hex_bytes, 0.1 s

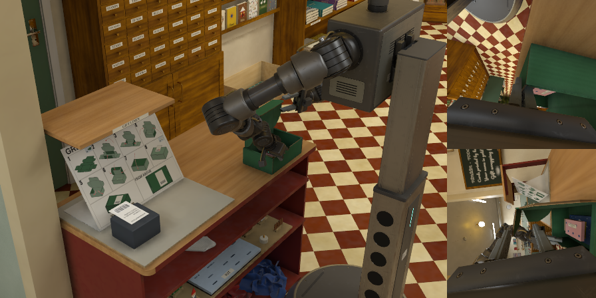R 244 1013 2145, -79 -4 -61, -11 99 8, 46. L 215 1154 1959, 40 76 51, -79 0 62, 3. Base. Camera 1213, 0 50 87, 100 0 0

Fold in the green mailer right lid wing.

86682277179F81F900941800800800800800800FF0800800800
